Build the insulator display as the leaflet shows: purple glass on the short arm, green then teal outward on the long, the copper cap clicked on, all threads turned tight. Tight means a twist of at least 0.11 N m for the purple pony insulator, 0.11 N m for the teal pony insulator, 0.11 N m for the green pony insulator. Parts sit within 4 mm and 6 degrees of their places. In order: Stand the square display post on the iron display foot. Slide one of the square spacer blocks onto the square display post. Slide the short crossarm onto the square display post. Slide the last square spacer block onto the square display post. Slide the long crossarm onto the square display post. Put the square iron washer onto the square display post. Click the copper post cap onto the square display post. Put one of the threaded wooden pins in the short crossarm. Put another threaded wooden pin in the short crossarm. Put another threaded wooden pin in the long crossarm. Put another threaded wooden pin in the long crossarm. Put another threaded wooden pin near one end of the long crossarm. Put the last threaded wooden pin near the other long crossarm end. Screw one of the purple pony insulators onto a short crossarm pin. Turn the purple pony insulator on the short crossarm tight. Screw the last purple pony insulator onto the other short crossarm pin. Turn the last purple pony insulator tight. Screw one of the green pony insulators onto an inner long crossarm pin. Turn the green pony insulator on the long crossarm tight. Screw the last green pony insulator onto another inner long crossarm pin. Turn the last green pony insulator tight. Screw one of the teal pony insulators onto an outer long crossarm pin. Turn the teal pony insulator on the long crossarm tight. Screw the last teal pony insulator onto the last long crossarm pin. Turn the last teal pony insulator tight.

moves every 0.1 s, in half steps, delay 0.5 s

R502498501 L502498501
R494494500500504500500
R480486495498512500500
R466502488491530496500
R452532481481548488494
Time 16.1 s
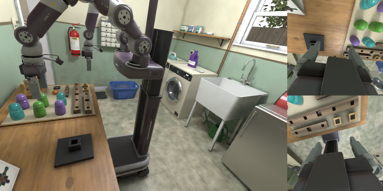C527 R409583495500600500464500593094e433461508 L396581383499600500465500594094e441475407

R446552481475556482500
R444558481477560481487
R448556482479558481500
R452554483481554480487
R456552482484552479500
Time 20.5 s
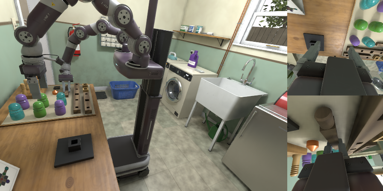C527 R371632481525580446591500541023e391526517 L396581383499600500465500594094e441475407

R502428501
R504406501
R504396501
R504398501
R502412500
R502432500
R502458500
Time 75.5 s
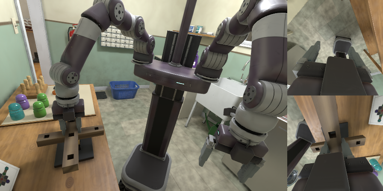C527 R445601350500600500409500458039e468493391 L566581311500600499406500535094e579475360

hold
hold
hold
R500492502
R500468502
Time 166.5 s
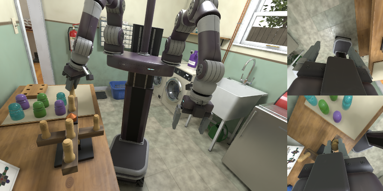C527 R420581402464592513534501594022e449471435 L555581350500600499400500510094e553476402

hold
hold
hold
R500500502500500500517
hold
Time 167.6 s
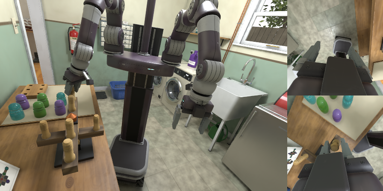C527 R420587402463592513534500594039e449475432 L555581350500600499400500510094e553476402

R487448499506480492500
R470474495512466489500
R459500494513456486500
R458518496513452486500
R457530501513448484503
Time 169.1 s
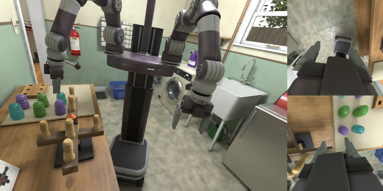C527 R400588404482598507436483575060e428473431 L555581350500600499400500510094e553476402

R494542541497442488500
R494540541500444494500
R497526530501460498500
R501510512
hold
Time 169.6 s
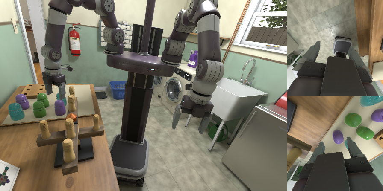C527 R394605415497600500401497512074e412481431 L554581350500600499400500510094e553476402

hold
hold
hold
R500522498
R499548494
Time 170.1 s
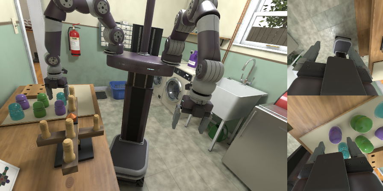C527 R393611421501600500401501483074e407486433 L554581350500600499400500510094e553476402

R499560496
R500562500499498502500
R500554502
R502544501
R502524501
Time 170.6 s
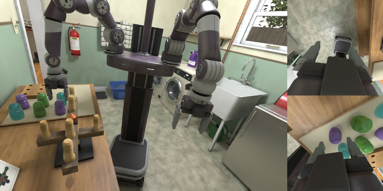C527 R392616420501600500401501483074e406492431 L554581351500600499400500510094e553476402

hold
hold
hold
hold
R502498501
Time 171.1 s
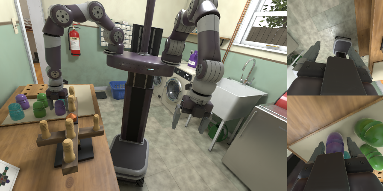C527 R392630419500600500402500482074e404504429 L554581350500600499400500510094e553476402

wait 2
R502498501500500500460
R502498501500500500460
R500498502500500500460
R501498504500500500490
R502492501500498500490
R502466493500490500490
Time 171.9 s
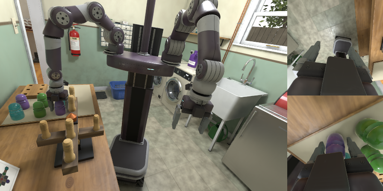C527 R392630419500600500402500483062e404504429 L554581350500600499400500510094e553476402

R501438481500474500500
R505424464500448500500
R508420449500424500500
R506420441498412500500
R506426441498410500500
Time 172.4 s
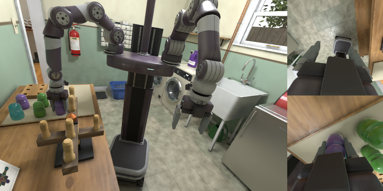C527 R392627419500600500402500479054e404501429 L554581350500600499400500510094e553476402

R505428439500410500500
R507430438500410500500
R507430436498410499500
R507430436498412499500
R507430436498412500500
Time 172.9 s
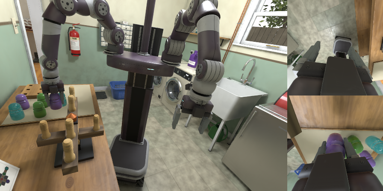C527 R394607405499600500438499421054e413485426 L554581350500600499400500510094e553476402

R505434439496412501500
R505442445496422501500
R505450455498436500500
R504470474500462500500
R502488493
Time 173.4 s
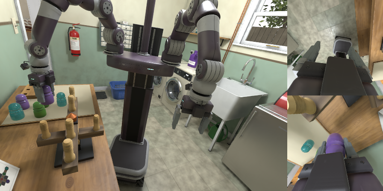C527 R396589388500600500520500402054e421476423 L554581350500600499400500510094e553476402

hold
hold
hold
hold
B500499505
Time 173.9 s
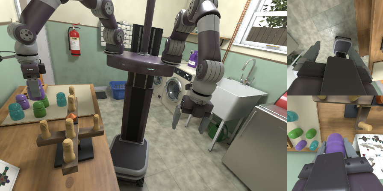C527 R396580378500600499563499422054e423474421 L554581350500600499400500510094e553476402

B501496518
B502492535
B504489549
B504487556
B504487557
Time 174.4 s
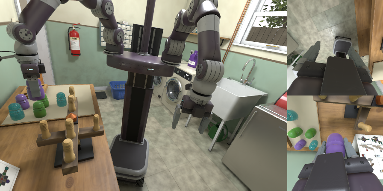C527 R397579377500600499563499422054e424474421 L555581351500600499400500509094e554476402

B504489551
B502492537
B501496519
hold
hold
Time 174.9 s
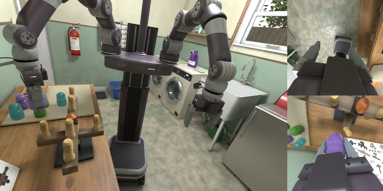C527 R414580356500600499577499437054e430474406 L574581362500600499401500489094e562476411

hold
hold
R499488502
R494486501
R492514502
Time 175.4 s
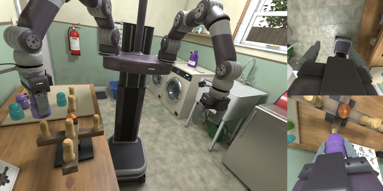C527 R419579351500600499580499441054e434474400 L579581365500600499401500484094e565476415

R494540501
R498530500
R500508502498500500500
hold
hold
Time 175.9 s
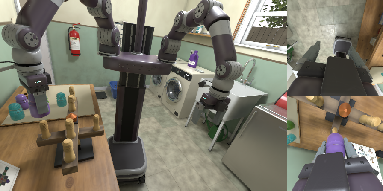C527 R418582351501600499580499441054e433475400 L579581365500600499401500484094e565476415

hold
hold
R503508503502500500500
R505522503502500501500
R505534503
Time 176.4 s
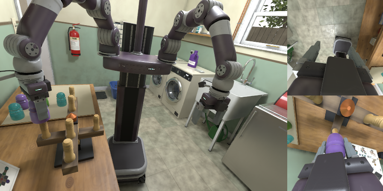C527 R417585351500600498580499441054e433477399 L579581365500600499401500484094e565476415

R502536501
R500534502500500500500
R501528504
R501518504
R501510504
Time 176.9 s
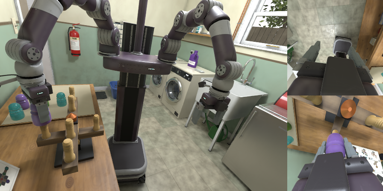C527 R418590351500600500580500441054e433481396 L579581365500600499401500484094e565476415

hold
hold
R503500503
R503500503502506500500
R501500504502534500500
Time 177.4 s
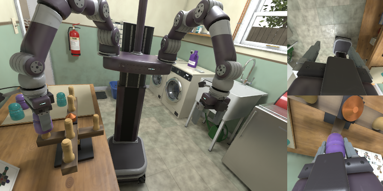C527 R418597351500600500581500441054e432486394 L579581365500600499401500484094e565476415

R500500502501566498500
R500502502501590498500
R500502502502604500500
R500500502502610500500
R500500502503612497500
R500502502503614497500
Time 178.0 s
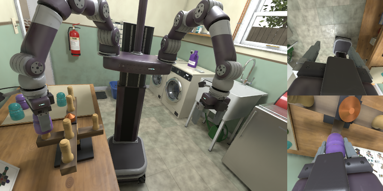C527 R418597351500600500562500421054e432487394 L579581365500600499401500484094e565476415

R500502502504612499500
R500500502504610499500
R500500500504612499500
R500502500506612499500
R500502500506612499500
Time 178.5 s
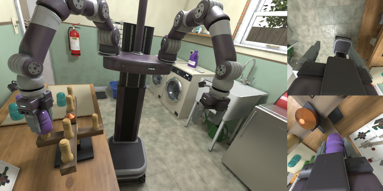C527 R417598351502600501471501404054e431488394 L579581365500600499401500484094e565476415

R500500502504614501500
R500500502504612501500
R500502500506612500500
R498502500506612499500
R498502500504612501500
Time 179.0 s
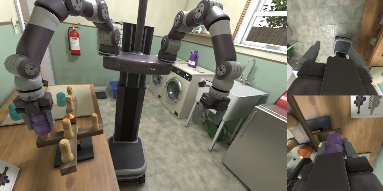C527 R417598350503600502402504481054e430489393 L579581365500600499401500484094e565476415

R500502500507612502500
R500500500507612502500
R500500500505612503500
R500500502505610503500
R500500502505610503500
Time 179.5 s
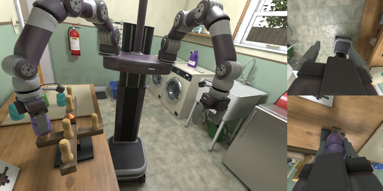C527 R417599350505600503448500585054e429490393 L579581365500600499401500484094e565476415

R500502502507612502500
R500502502507612502500
R500500502505612505500
R502500501505604505500
R500500500505580503500
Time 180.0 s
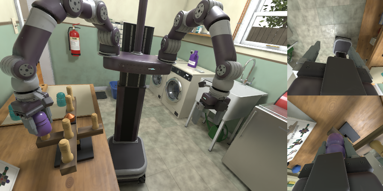C527 R417599350506600503551494586054e429490392 L579581365500600499401500484094e565476415

R500502500502552501521
R500502500500524502500
hold
R500496502498500500500
hold
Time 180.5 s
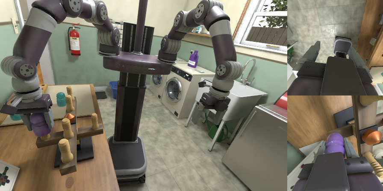C527 R417599350506600503599494511054e429490392 L579581365500600499401500484094e565476415

R500498502
hold
hold
R500498502500494500500
R501496504498468499500
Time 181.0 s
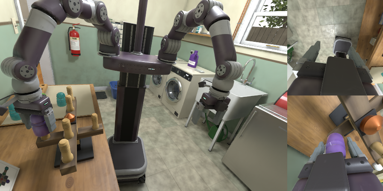C527 R417600350506600502600495493075e429490392 L579581365500600499401500484094e565476415

R501496504496438499500
R501496504496414499500
R500498502493398498500
R500498502493390496500
R501496504493388498500
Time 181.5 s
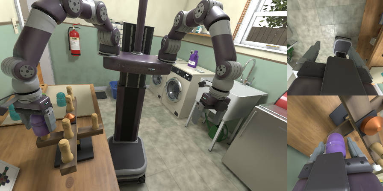C527 R417600350506600503600494505075e429490392 L579581365500600499401500484094e565476415

R501496504493388498500
R500498502493388498500
R500498502493388496500
R500498502493388496500
R500498502493390498500
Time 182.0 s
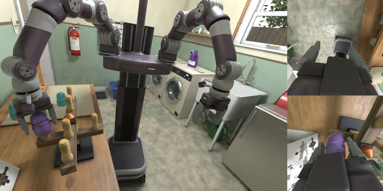C527 R417600350505600503543495590076e429490392 L579581365500600499401500484094e565476415

R500498502493390498500
R500498502493388498500
R501498504491388498500
R500496502491388498500
R500498502493390498490
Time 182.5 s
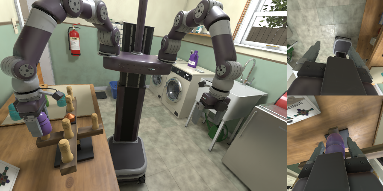C527 R417600350506600503441501580076e429490393 L579581365500600499401500484094e565476415

R501498504493388498500
R500498502493390498500
R500498502493388498500
R500498502493394498500
R500498502495416497500
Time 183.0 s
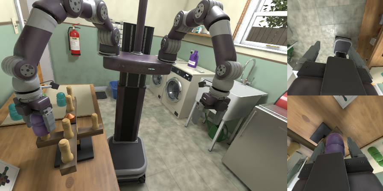C527 R417600350506600503401506485066e429490393 L579581365500600499401500484094e565476415

R500498502496446499460
R501498504498474500460
R501498504500492500460
R502498501500500500490
R502498501500506500490
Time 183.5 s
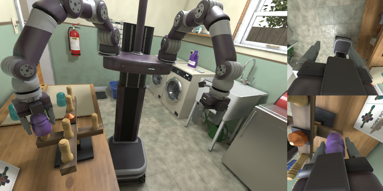C527 R417600350506600503453505412066e429491393 L579581365500600499401500484094e565476415

R501498504502532501490
R501498504504564501500
R500498502505588503500
R500498502507606502500
R500498502507610502500
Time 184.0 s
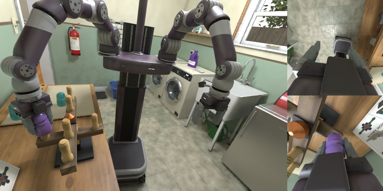C527 R417600350506600503459505409055e429491393 L579581365500600499401500484094e565476415

R500498502507612502500
R500498500507612502500
R500498500507614502500
R500498502507612502500
R500498502507612502500
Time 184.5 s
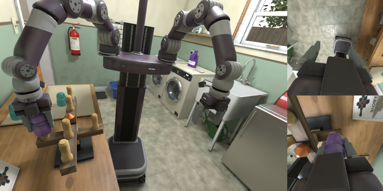C527 R417600350506600503402506483055e429491393 L579581365500600499401500484094e565476415

R500498502507612502500
R500498502507612504500
R500498502507612504500
R500498500505612505500
R500500502505614503500
